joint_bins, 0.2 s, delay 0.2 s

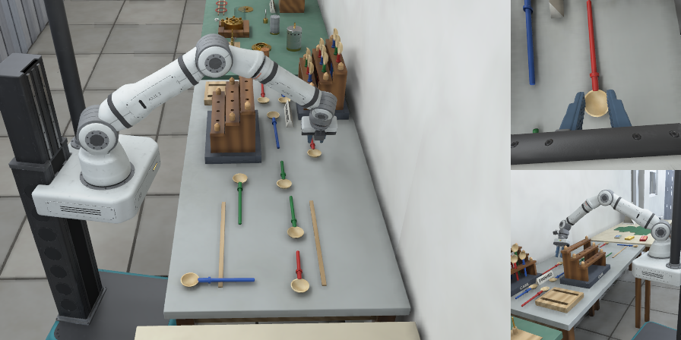R joints -17 53 72 36 56 75, 677 303 918, -9 49 -87, 98 18 0, 29. Torso joints 517. Base. Camera 722 -1274 1969, -12 79 -60, 99 16 0

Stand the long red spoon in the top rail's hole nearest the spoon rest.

125 135 126 131 123 127 68 128 128 128 128
